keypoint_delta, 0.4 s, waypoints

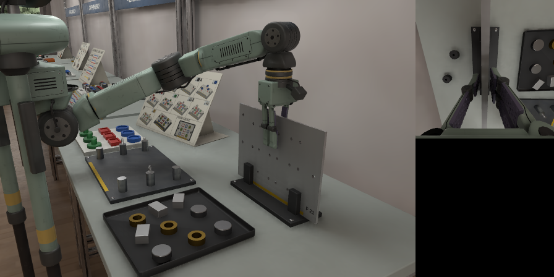R 170 274 832, 1 100 -1, -88 0 -48, 22. Base. Camera 1305, 0 31 95, 100 0 0

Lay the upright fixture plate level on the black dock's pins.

R500500500481500489519500511 B500500500
